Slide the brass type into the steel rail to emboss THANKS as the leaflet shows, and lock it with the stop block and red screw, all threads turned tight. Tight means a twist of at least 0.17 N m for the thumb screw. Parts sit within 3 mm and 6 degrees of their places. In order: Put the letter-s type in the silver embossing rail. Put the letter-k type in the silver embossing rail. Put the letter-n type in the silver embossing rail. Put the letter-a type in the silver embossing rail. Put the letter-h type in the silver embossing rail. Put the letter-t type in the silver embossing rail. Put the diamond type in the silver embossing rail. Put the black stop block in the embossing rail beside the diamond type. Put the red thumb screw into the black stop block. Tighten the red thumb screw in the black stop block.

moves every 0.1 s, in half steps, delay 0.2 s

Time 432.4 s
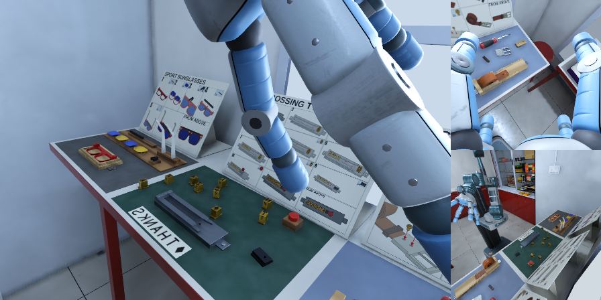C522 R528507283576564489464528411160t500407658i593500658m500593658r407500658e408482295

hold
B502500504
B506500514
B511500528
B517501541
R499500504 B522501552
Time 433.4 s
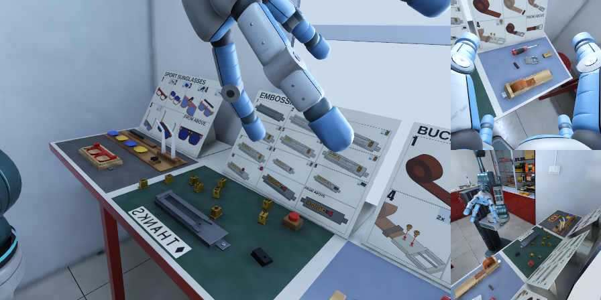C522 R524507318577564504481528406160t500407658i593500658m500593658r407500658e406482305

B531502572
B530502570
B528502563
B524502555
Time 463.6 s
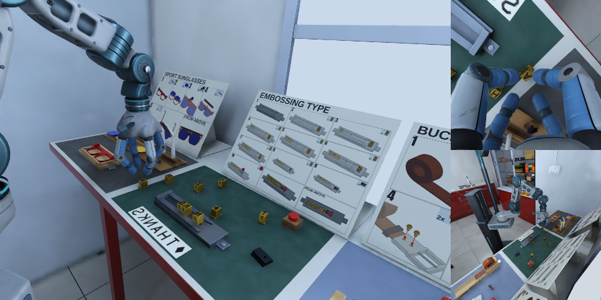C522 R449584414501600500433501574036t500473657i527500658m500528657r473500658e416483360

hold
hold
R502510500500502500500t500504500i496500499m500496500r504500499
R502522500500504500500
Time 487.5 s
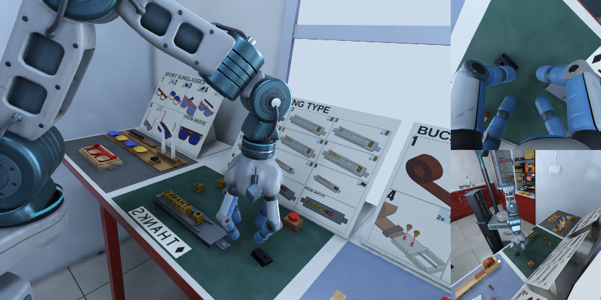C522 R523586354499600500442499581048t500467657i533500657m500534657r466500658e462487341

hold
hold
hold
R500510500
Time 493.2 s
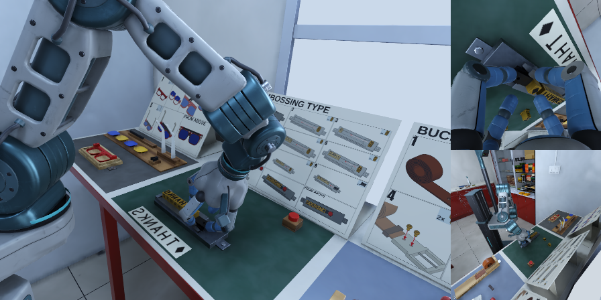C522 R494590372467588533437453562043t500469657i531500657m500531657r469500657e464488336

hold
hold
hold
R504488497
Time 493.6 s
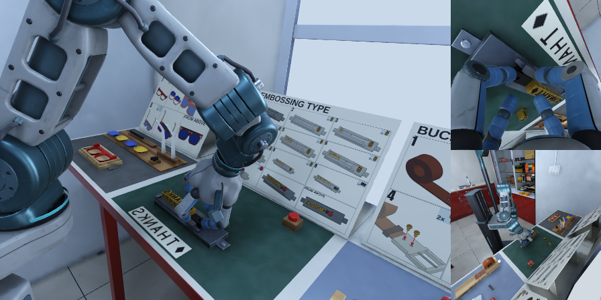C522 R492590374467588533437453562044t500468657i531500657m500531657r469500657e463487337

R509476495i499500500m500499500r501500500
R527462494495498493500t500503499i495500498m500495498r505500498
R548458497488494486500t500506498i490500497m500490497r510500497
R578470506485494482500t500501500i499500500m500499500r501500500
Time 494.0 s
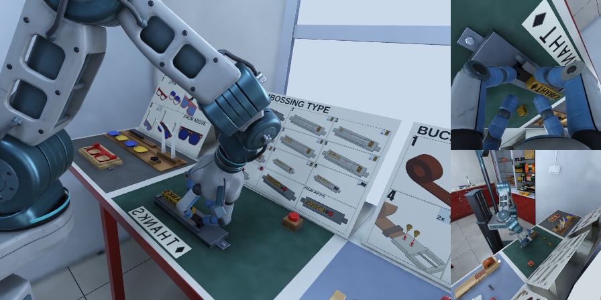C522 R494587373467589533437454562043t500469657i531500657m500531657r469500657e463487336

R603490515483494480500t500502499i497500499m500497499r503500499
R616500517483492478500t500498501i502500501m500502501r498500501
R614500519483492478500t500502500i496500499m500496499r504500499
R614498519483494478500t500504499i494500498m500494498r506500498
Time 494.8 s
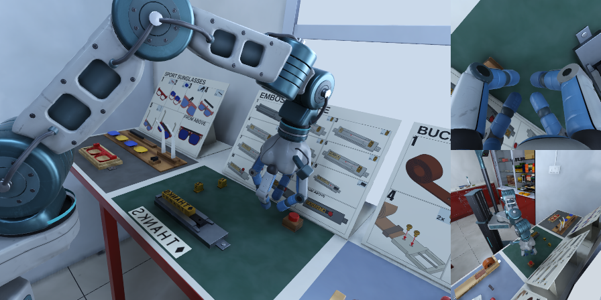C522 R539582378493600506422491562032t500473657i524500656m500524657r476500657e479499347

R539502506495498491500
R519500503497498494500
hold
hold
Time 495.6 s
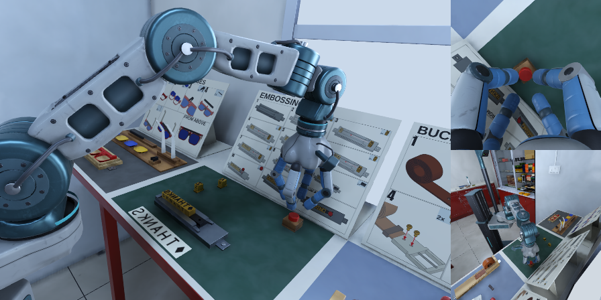C522 R549582379500600500420500560036t500473657i527500657m500527657r473500657e484504351

R500520500t500503499i496500498m500495498r505500498
R500534502t500502500i499500500m500498500r501500500
R502540500t500502499i497500499m500496499r503500499
R500536500t500504499i493500498m500493498r507500498
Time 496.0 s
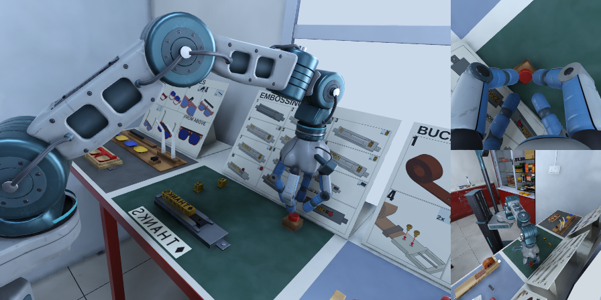C522 R549586379500600500420500560031t500474657i525500656m500524656r475500656e484505352

R498524500t500501500i499500500m500499500r501500500
R498512500t500502500i497500499m500496499r504500499
R500506500t500502501i499500502m500499502r501500502
Ri499500502
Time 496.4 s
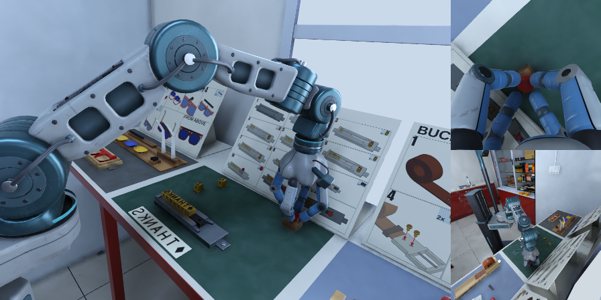C522 R549591379500600500420500560025t500477656i522500656m500521656r479500656e485507352

Rt500503501i499500502m500498502r502500502
Rt500504501i496500501m500497501r503500501
Rt500501500i499500500m500499500r501500500
Rt500502498i495500497m500495497r505500497
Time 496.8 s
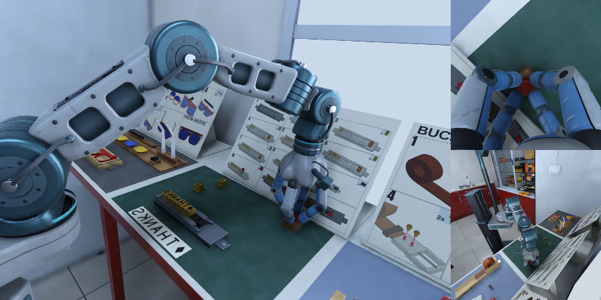C522 R549592379500600500420500560021t500480658i520500658m500519658r480500658e485507352

Rt500505496i491500494m500490494r510500494
Rt500507496i488500494m500488494r512500494
Ri489500495r510500495
R500498500
R500486500r510500495
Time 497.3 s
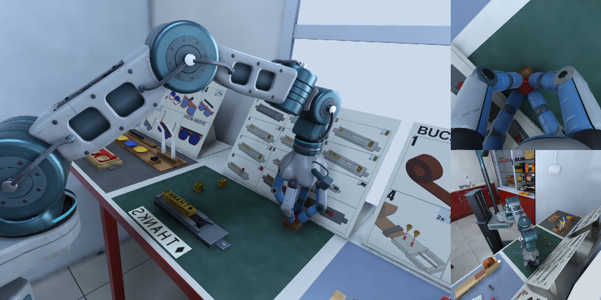C522 R549592379500600500420500560018t500480656i519500657m500518657r482500657e485507352

R496472499500498500500
R475460496500486500500
R448456494500470500500
R416468491500462500500
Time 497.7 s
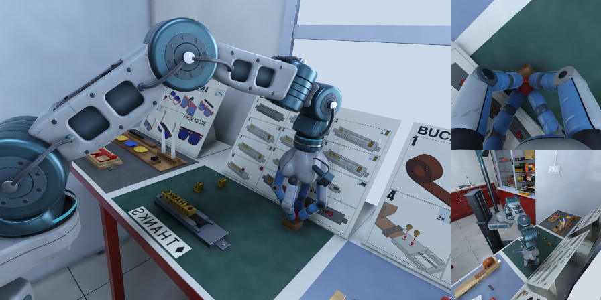C522 R549589379500600500420500560018t500481656i519500657m500518657r482500657e484506352

R393486488500460500500
R380498486498458500500
R379500486498456502500
R378500484498458502500
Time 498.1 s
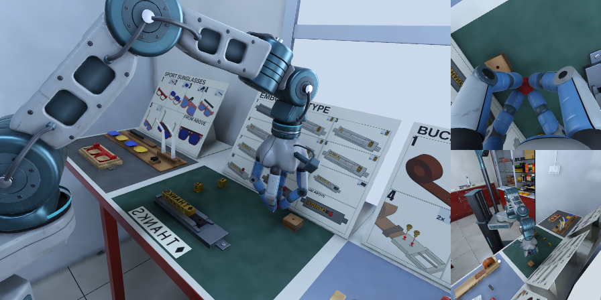C522 R529583377501600501406501534018t500481656i519500657m500518657r482500657e464490350

R380500486498460502500
R391502486498462500500
R407506490498464500500
R442516493498474502500
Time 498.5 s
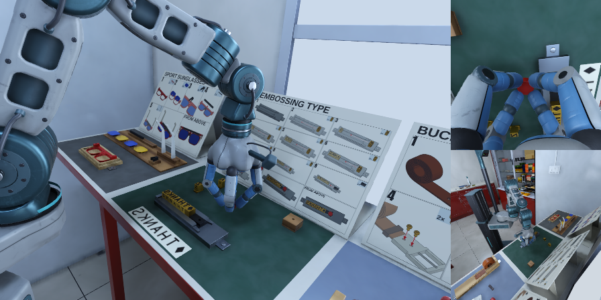C522 R507583374501600501400500508018t500481656i519500657m500518657r482500657e449484347

R475522496498484502500
R494516499500492502500
hold
hold
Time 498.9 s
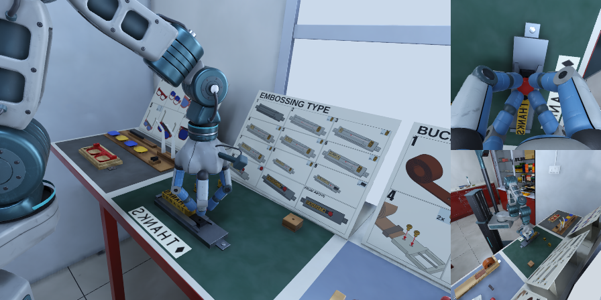C522 R493586373500600500401500487018t500481656i519500657m500518657r482500657e439481346

hold
hold
R500502500
R500504500
R500508500
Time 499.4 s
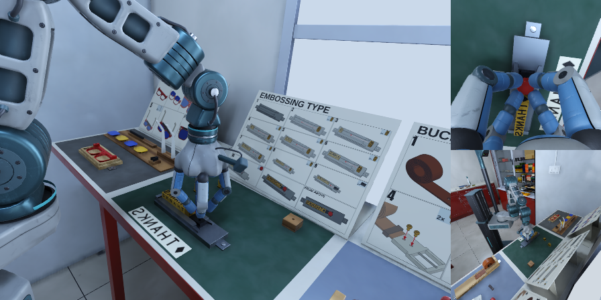C522 R493586373500600500401500486018t500481656i519500657m500518657r482500657e440481346

R500508500
R500510500
R500510500e502506510
R500510500
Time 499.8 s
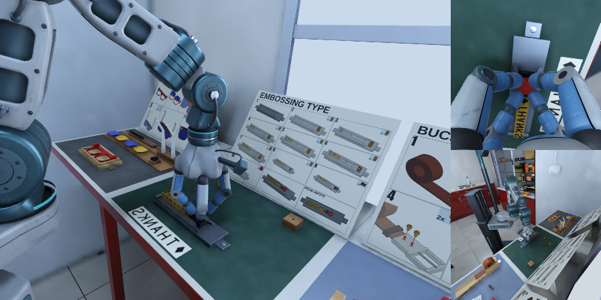C522 R493588373500600500401500486018t500481656i519500657m500518657r482500657e440481346

R498510500
R500510500
R500510500
hold
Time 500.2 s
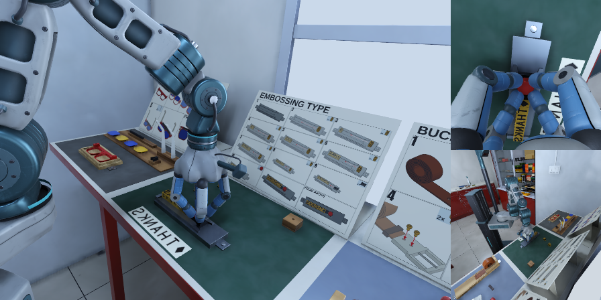C522 R493590373500600500401500486018t500481656i519500657m500518657r482500657e441482347

R500504502
hold
hold
R502502502500548500500
R502500500500598500500
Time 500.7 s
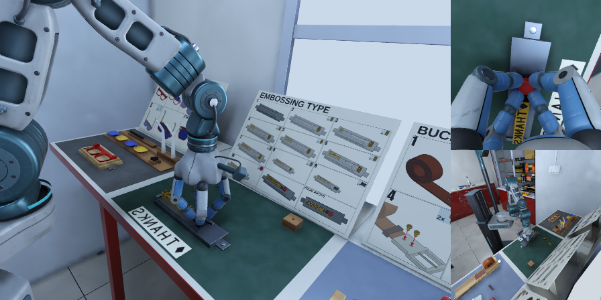C522 R493591373500600500401500487018t500481656i519500657m500517657r483500656e441482347

R502500500500618500500
R502500500500620500500
R500500500500620500500
R500500500500620500500
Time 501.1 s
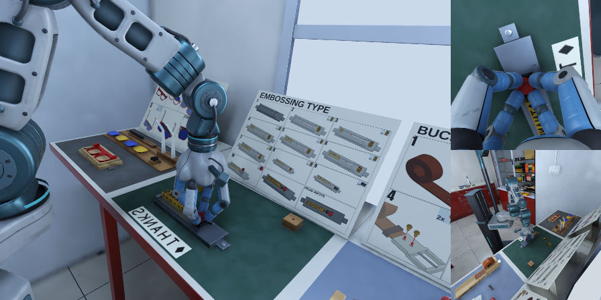C522 R493591373500600500414500551018t500481656i519500657m500517657r482500656e440483348

R500500500500620500500
R500500498500620500500
R500500498500618502500
R498500500500618502500
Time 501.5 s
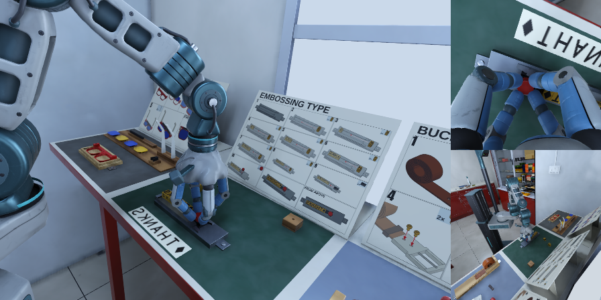C522 R493591373501600500485500599018t500480656i519500657m500517657r482500656e439483349

R498500500500620500500
R498500500500620500500
R498500500500618500500
R498500500500618502500
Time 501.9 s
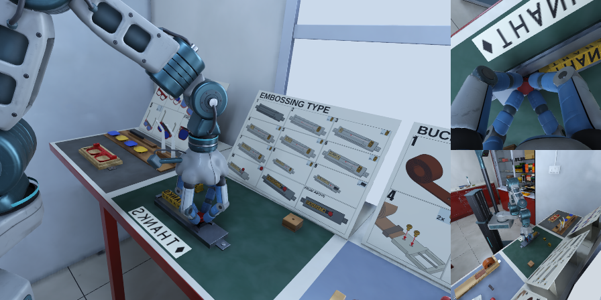C522 R494591372501600500567499575018t500481656i519500657m500518657r482500656e439484349

R498500500500620500500i490499495m500489494r509499496
R498500502500620500500
R498500502500618500500
R498500502500618500500
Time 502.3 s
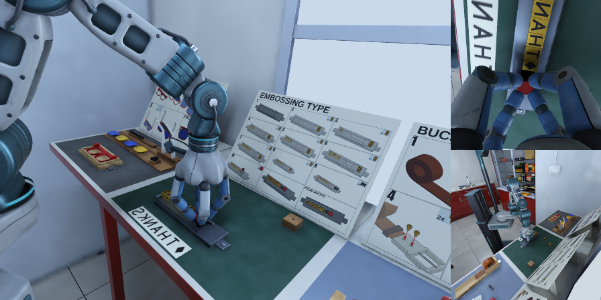C522 R494591372500600500600500507018t500481656i519500657m500517657r482500656e438485350

R498500502502618500500
R498500502502620500500
R500500502500620500500t500505498i489499495r509499496
R501500504500618500500
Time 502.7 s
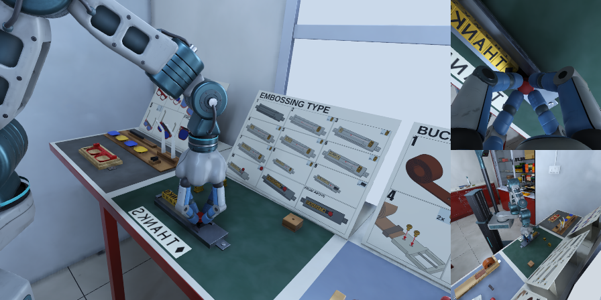C522 R493591372500600500561500421018t500481656i519500657m500518657r482500656e438485350

R500500502500618498500
R500500502500620498500i489499495r509499496
R500500502500620500500i489499495r509499496
R500500502502610500500i489499495r509499496
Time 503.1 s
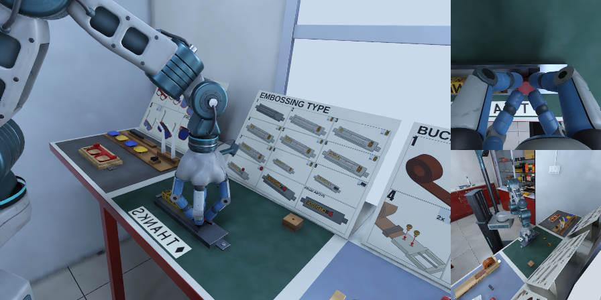C522 R493591372500600500478499403018t500481656i519500657m500518657r482500656e437486351

R502500502500570498500i489499495r509499496
R502500502500526498500i489499495r509499496
R502500502500504500500i489499495r509499496
Ri489499495r508499497
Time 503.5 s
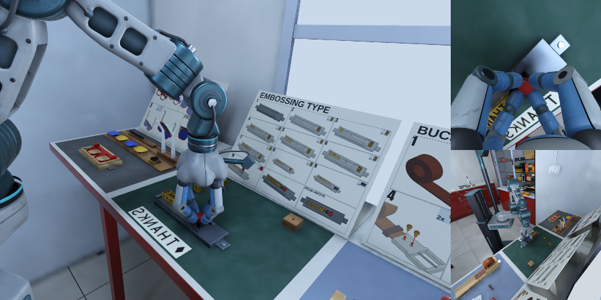C522 R493591372500600500424500435018t500480656i519500657m500518657r483500656e437486351

Ri489499495r508499497
Rt500504498i492499496m500491496r506499497
Rt500501500i497500499m500497499r502500499
Rt500499500i501500500m500501500r499500500
Rt500498500i502500500m500502500r498500500
Rr498500500
hold
Rt500501500
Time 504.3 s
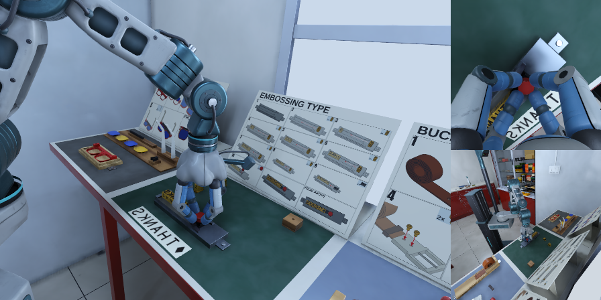C522 R493591372500600500424500436023t500478657i521500657m500520657r482500656e437486351

R500498500t500501500
R500494500r498500501
R500488500r498500501
R500486500500492500500t500499501r497500501
R500490500500452500500t500503499i493500497m500493497r506500498
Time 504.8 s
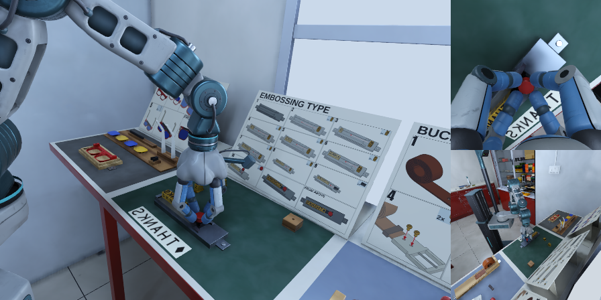C522 R493589373500600500424500435022t500479656i521500657m500520657r480500657e436486350

R500496500500408500500t500510495i483500492m500483492r517500492e496502501
R500500500500386500500t500502499i496500499m500496499r504500499
R500500500500382500500t500506497i491500495m500491495r509500495
R500500500500380500500t500496502i504500502m500503502r497500502
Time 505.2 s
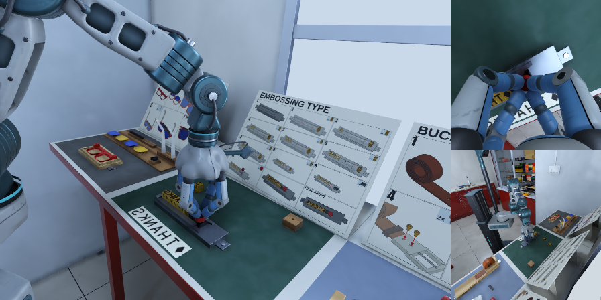C522 R493588373500600500470500405007t500485654i512500653m500511653r488500653e436486350

R500500500500380500500t500503499i494500497m500493497r507500497
R500500500500382500500t500508496i486500492m500485491r515500491
R500500500500382500500m500485491r515500491
R502500500500380500500t500493504i509500505m500509504r491500504
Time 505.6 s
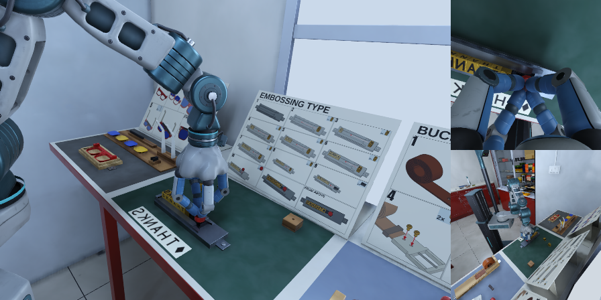C522 R493588373500600500554500416004t500487653i510500653m500510653r490500653e436485350

R500500500500380500500i510500505m500510504r490500504
R500500500500380500500r491500504
R500500500500382500500t500502501i500500502m500500502r499500502
R500500500500382500500t500504498i494500498m500494498r506500498
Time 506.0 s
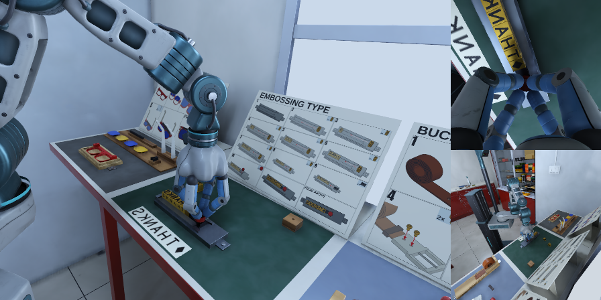C522 R493588373500600500599500488018t500481657i518500657m500518657r482500656e437484349

R500500500498380500500t500503500i497500500m500497500r503500500
R500498500498380500500t500505498i491500496m500492496r508500496
R500500500500382500500t500500501i501500501m500501501r499500501e500502500
R500500500500382500500t500504497i492500496m500492496r508500496
